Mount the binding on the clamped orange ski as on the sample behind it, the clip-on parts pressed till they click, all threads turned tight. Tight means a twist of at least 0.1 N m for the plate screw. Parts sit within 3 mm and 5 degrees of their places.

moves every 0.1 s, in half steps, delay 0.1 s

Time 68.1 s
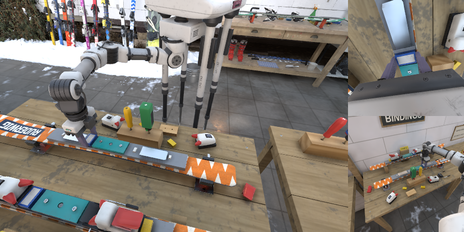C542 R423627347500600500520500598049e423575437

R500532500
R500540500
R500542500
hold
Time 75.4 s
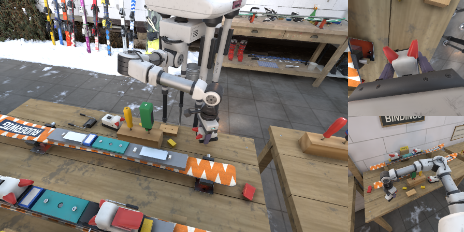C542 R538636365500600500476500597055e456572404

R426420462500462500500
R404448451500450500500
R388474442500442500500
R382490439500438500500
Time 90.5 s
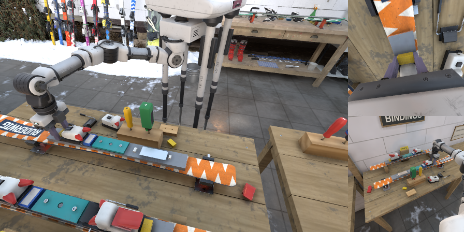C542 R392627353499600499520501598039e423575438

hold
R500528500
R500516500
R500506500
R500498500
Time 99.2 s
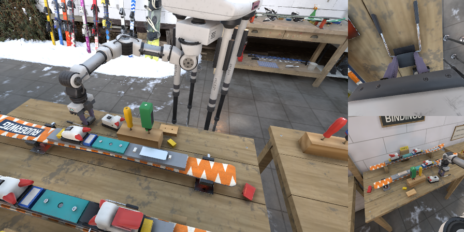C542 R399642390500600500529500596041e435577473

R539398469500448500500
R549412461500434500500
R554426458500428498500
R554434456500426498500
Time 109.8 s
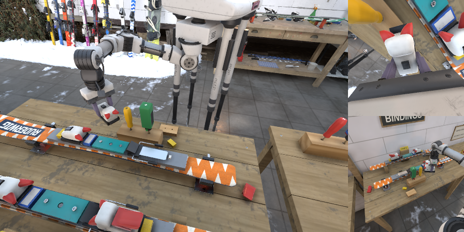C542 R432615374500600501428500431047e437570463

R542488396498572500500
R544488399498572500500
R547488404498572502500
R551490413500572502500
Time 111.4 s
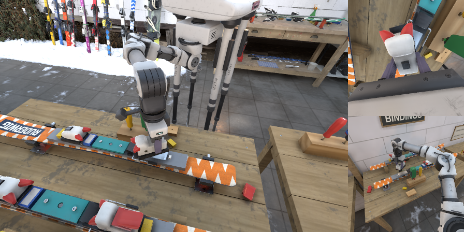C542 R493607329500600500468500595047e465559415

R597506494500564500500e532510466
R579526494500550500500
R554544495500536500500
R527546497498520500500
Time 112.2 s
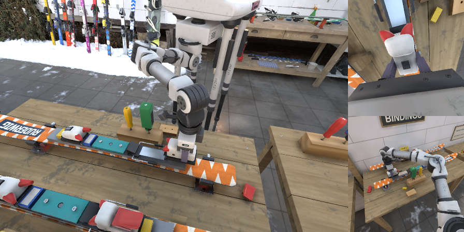C542 R516617327500600500520500598047e472563407

hold
hold
R500510500
R500524500
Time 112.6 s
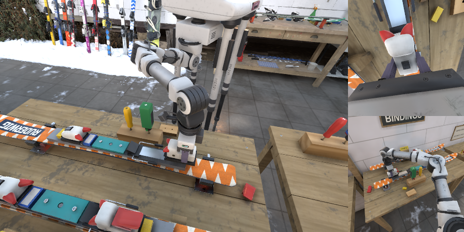C542 R516618327500600500520500598047e471563407

R498532502
R496528501
R485516503
R474504507
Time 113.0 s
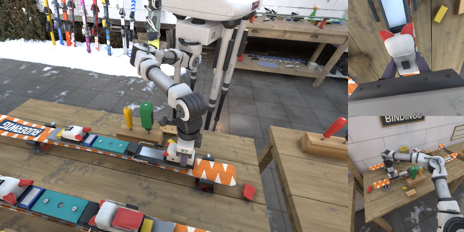C542 R515624327501600500520500598047e470566407

R461500508
R455500511
R447500511
R438500514
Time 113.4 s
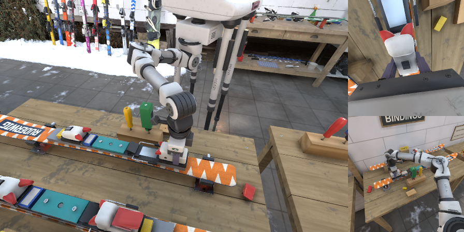C542 R508624329501600500520500598047e467566410

R434500515
R436502515
R449500512
R461500510
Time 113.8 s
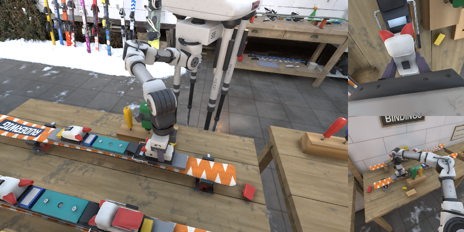C542 R496624331501600500520500598047e461566415

R470500506
R476500505
R485500503
hold
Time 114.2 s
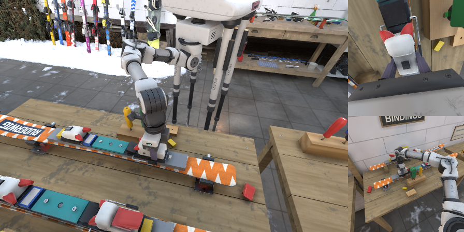C542 R490624333501600500520500598047e458566418

hold
R494502501502502502513
hold
hold
hold
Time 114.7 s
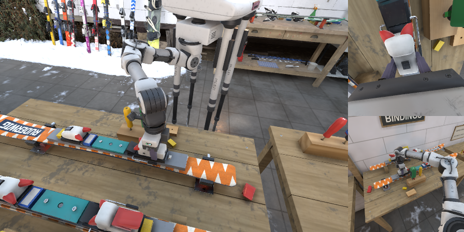C542 R490624333501600500520500598047e458566418

R493500503
hold
hold
hold
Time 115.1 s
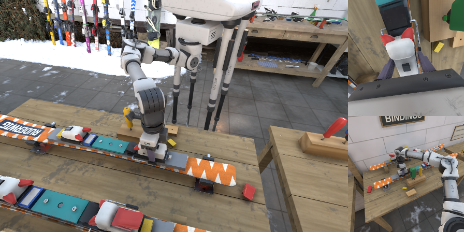C542 R488624333500600500521500598060e458566419

hold
R500486500
R502468500
R503442505500496500500
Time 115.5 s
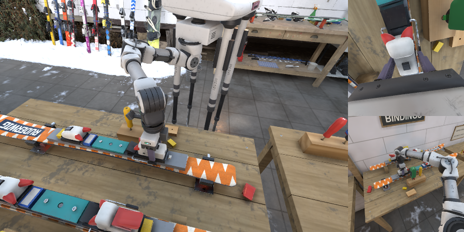C542 R489622333500600500521500598060e458566419

R508428512500490502495
R515434526501478506500
R524460542502466509500e494480521
R534494560501452513500e474510525
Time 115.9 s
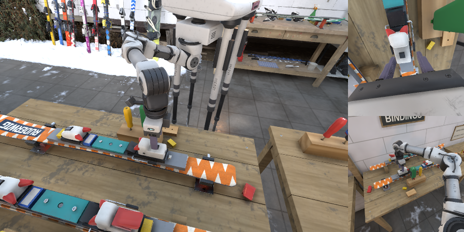C542 R491610337497600500511500599055e460559420

R540520572499442514500e467520532
R547534579498436518500e468512538
R549536580496434518500
R547542577495434515500
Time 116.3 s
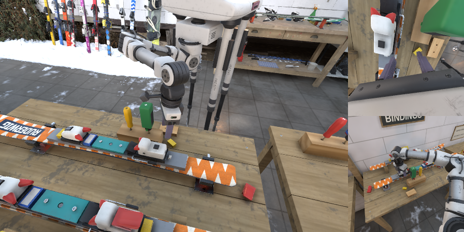C542 R499613351487599496470500596055e454561427

R541550568493438513500
R530560551494452511500
R519564535494464509500
R507570516497478505500
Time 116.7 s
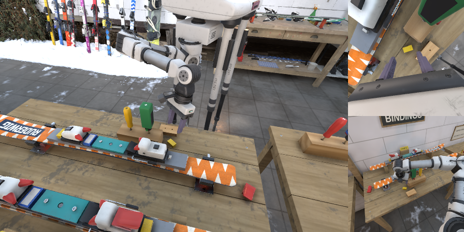C542 R506622363482597485438500579055e449562433

R497570504500488502500
R493560496500494500500
R493542494
R497524495
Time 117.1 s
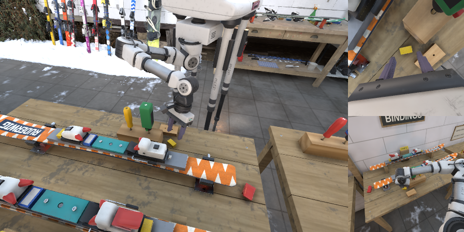C542 R506636365481597482430500571055e447568433

R498512498
hold
hold
hold
R498508498
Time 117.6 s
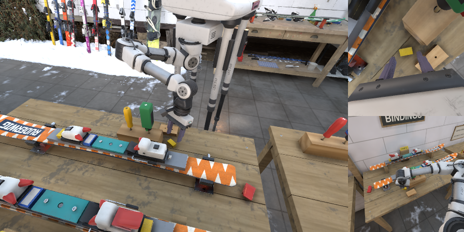C542 R505639364482597482430500571055e447570433

R495520497502502500500
R493534494
R491540492
R493534494
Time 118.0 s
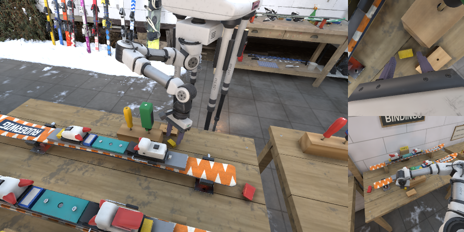C542 R504644363481597483430499572055e447571432

R495524497500500500460
R498512498500500500460
R498506498500500500460
R500502500
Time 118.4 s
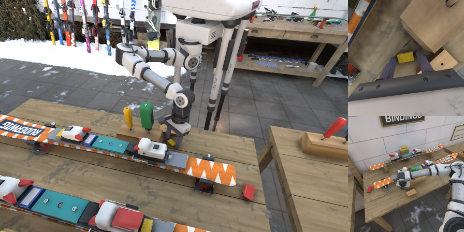C542 R503648363481597483430499572055e447574431

R500502500500500500460
R500500500500500500460
hold
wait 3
R504486503
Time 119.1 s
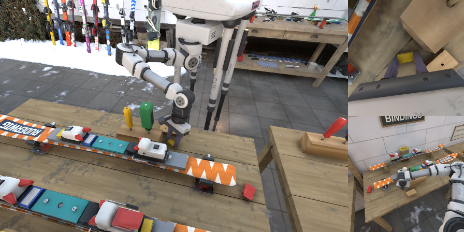C542 R503648363481597483430499572039e447574431

R507466506
R511432504500504500500
R513408499500512500500
R511396476500530500500
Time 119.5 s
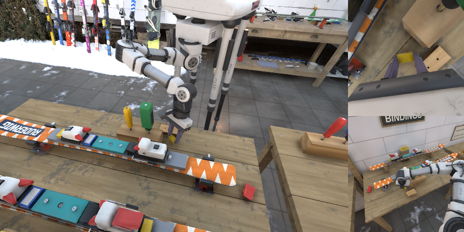C542 R505639363481597483432500573039e447571432

R506400452500546500500
R499410428500560500500
R494420413500568500500e561470435
R491428406500572500500
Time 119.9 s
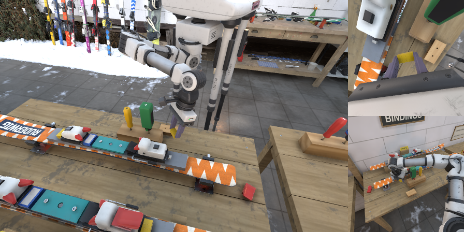C542 R506620353477597490460499591039e455561426

R491436408500572500500
R492458419498564502500
R493486433498554502500
R494526452498538502500
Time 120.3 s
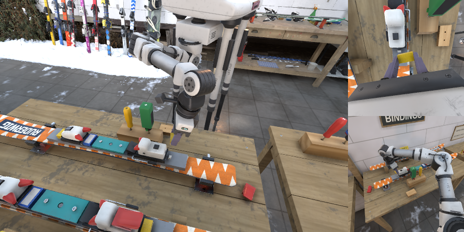C542 R505609335475597502506499600039e469557412

R496554471498522500500
R497560485500510500500
R499546496
R500528500
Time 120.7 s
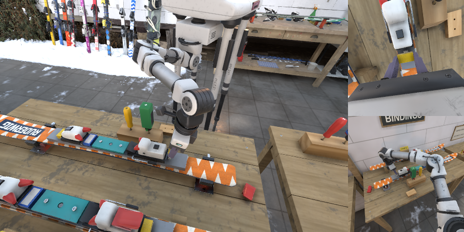C542 R504617330475597505520500598039e474562406

R500516500
hold
hold
hold
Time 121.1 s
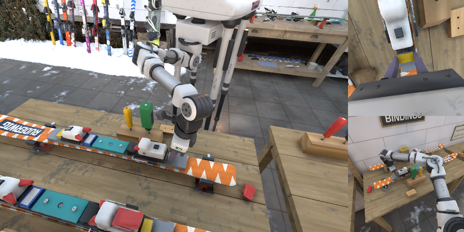C542 R504621330475597506520500598039e473564405

R493510503500500502500
R487520503
R487522503500500502500
R494518501
R498516500
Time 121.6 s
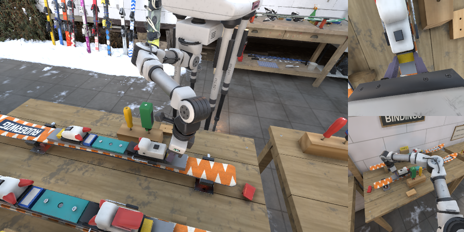C542 R502624330474596505520500598039e472565406

R500516500
R500510500
hold
hold
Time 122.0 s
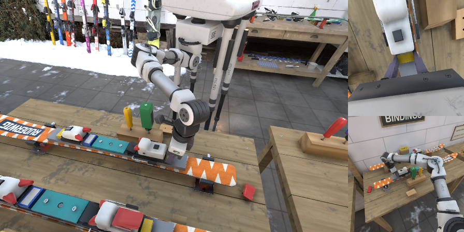C542 R502626330474596505520500598039e472566405

R500516500
R500526500
R500534500
R500540500
R500540500
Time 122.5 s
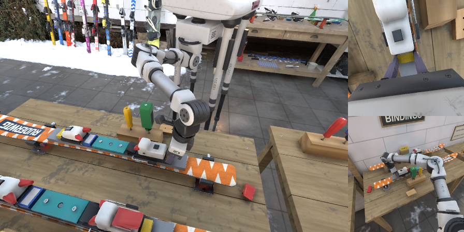C542 R502626330474596505520500598039e472566405

hold
hold
R500528500
R500514500
R500504500
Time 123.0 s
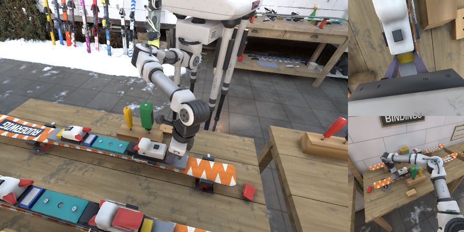C542 R502626330474596505520500598039e472566405

R500496500
hold
R502494500
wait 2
R502494500500500500513
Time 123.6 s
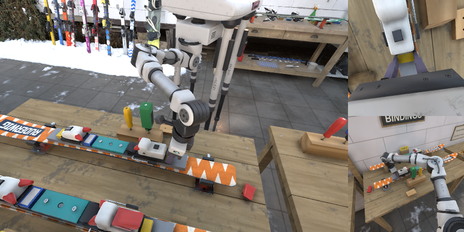C542 R502626330474596505520500598039e472566406

hold
hold
hold
hold
hold
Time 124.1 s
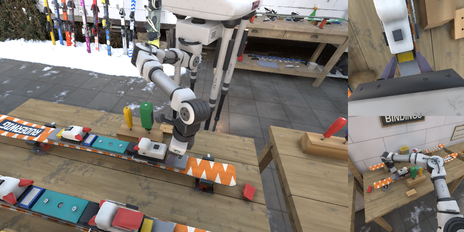C542 R502625330474596505520500598052e472565406

hold
hold
R500488500
R500476500500498500500
R511470496500494500500
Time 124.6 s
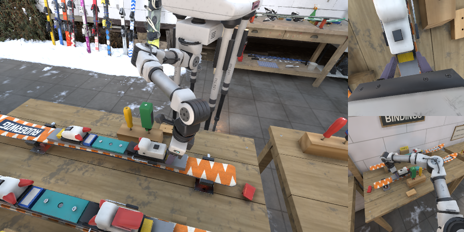C542 R502625330474596505520500598052e472565406

R526476493500488498500
R552488484499476494500
R574500477500466492500
R598510469500456490500
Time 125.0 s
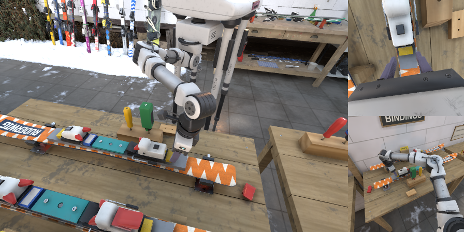C542 R507620329475597503512500599052e474563405

R616514465500448488500
R624514463501444486500
R626514463503444486500
R626514463502444488500
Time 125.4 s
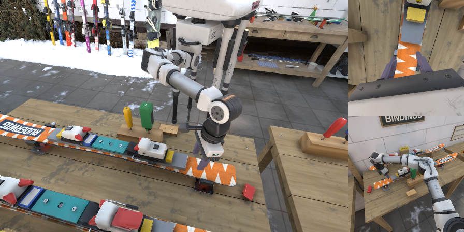C542 R526622324482598497482499598052e484567397

R628514463504442489500
R626514465506442489500
R621516468506444489500
R606524473506452491500
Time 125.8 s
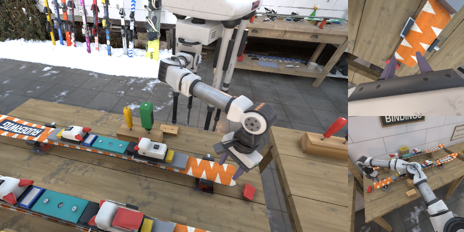C542 R555625316493600496441499581052e502573389

R586532477506460493500
R563546482505470495500
R543554489503480496500
R522550494500490498500
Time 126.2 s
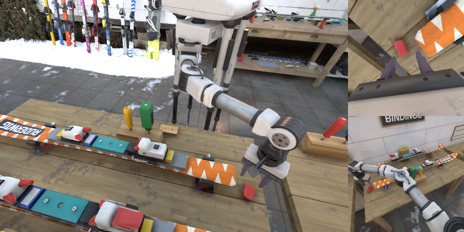C542 R573631311499600500420500561052e520579385

R507536497
R500520498
R500510500
hold
